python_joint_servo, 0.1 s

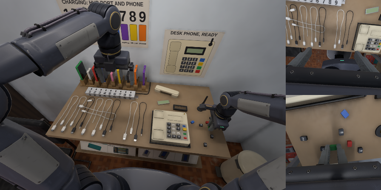R joints 20 20 10 112 -32 48 -75, 403 -304 904, 0 0 -100, 100 -7 0, 17. L joints -27 13 -3 81 -18 94 24, 418 156 1167, 0 0 -100, 0 -100 0, 110. Torso joints 500. Base. Camera 51 8 1511, 66 8 -75, 12 -99 0
right.servo_j([0.348, 0.355, 0.181, 1.958, -0.564, 0.844, -1.302])
right.gripper.move(0.017)
left.servo_j([-0.466, 0.235, -0.059, 1.416, -0.307, 1.633, 0.411])
left.gripper.move(0.110)
torso.move(0.500)
base.move(0.000, 0.000, 0.000)

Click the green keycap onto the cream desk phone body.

right.servo_j([0.209, 0.290, 0.138, 2.007, -0.512, 0.884, -0.828])
right.gripper.move(0.000)
